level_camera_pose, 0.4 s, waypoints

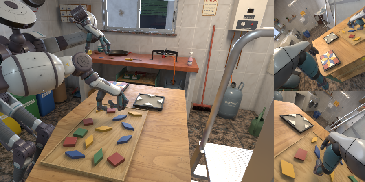R -98 394 697, 5 100 -2, 100 -5 -5, 28, tips 24 25 133, 25 91 135, 8 55 93. L -257 201 1145, 0 100 0, -97 0 22, 119, tips 22 14 152, 30 -130 154, 6 -130 154. Camera 445, 1 38 92, 100 -4 0
R475599424505600498600495495028t500500500i500500500m500500500 L436550536500600500403500522119t500500500i500500500m500500500

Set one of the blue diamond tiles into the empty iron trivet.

R478599425504600502593495538028
